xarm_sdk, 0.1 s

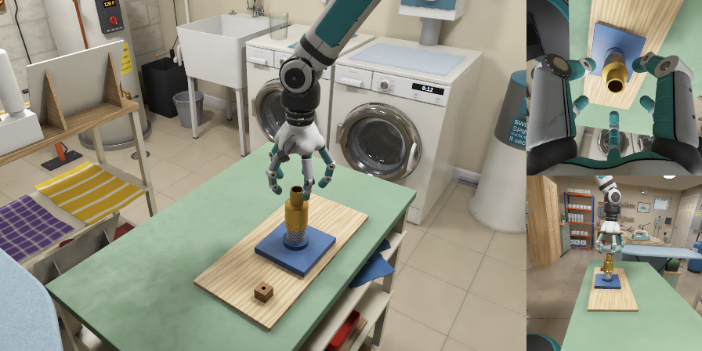R 577 46 212, 0 0 -100, 66 -75 0, 89, tips 0 -53 146, 50 -16 146, 31 42 147, -31 42 146, -50 -16 147. Base. Camera 267 775 730, 41 -74 -54, -88 -47 -2
arm.set_servo_cartesian([577.0, 45.7, 212.1, -180.0, 0.0, 41.1])
arm.set_gripper_position(478)
arm.move_thumb(0.0, -53.1, 146.4)
arm.move_index(49.9, -16.3, 146.3)
arm.move_middle(30.6, 42.2, 146.5)
arm.move_ring(-30.7, 42.0, 146.4)
arm.move_little(-49.7, -16.1, 146.8)
base.move(0.0, 0.0, 0.0)

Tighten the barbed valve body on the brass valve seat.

arm.set_servo_cartesian([572.6, 44.9, 262.0, -179.9, 0.1, 40.8])
arm.set_gripper_position(534)
arm.move_thumb(0.0, -57.8, 146.4)
arm.move_index(55.4, -18.4, 146.8)
arm.move_middle(34.0, 46.5, 146.1)
arm.move_ring(-34.5, 47.0, 146.4)
arm.move_little(-54.8, -18.4, 146.7)
